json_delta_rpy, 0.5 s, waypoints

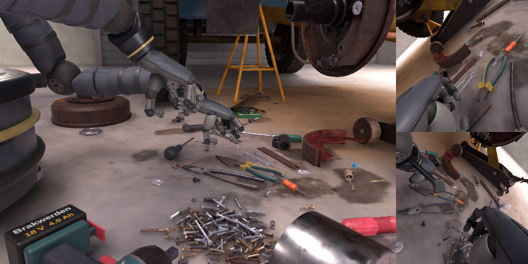R 526 142 180, 0 0 -100, 90 43 0, 23, tips 17 20 106, 17 73 108, 6 43 74, -10 40 66, -22 39 59. L 606 374 56, 12 6 -99, -93 -33 -13, 18, tips 17 -24 106, 17 -70 107, 6 -44 74, -10 -41 66, -22 -40 59. Camera 674 -421 327, -17 94 -29, 98 18 1

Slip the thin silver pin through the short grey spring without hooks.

{"right": {"position": {"x": -43.9, "y": 40.4, "z": -110.8}, "rotation": {"roll": -0.1, "pitch": 0.2, "yaw": 20.7}, "grip": 0.23, "thumb": {"thumb_x": -0.1, "thumb_y": -0.2, "thumb_z": 0.0}, "index": {"index_x": 0.0, "index_y": -0.6, "index_z": 0.1}, "middle": {"middle_x": 0.0, "middle_y": 0.0, "middle_z": 0.1}, "ring": {"ring_x": 0.0, "ring_y": 0.0, "ring_z": -0.8}, "little": {"little_x": 0.2, "little_y": 0.0, "little_z": -0.2}}, "left": {"position": {"x": 69.4, "y": 77.6, "z": -7.6}, "rotation": {"roll": 0.6, "pitch": -3.9, "yaw": 14.4}, "grip": 0.18, "thumb": {"thumb_x": 0.0, "thumb_y": 0.1, "thumb_z": 0.0}, "index": {"index_x": -0.2, "index_y": 0.0, "index_z": -0.1}, "middle": {"middle_x": 0.0, "middle_y": 0.6, "middle_z": -0.5}, "ring": {"ring_x": 0.0, "ring_y": 0.0, "ring_z": 0.1}, "little": {"little_x": 0.9, "little_y": 1.0, "little_z": 0.8}}}
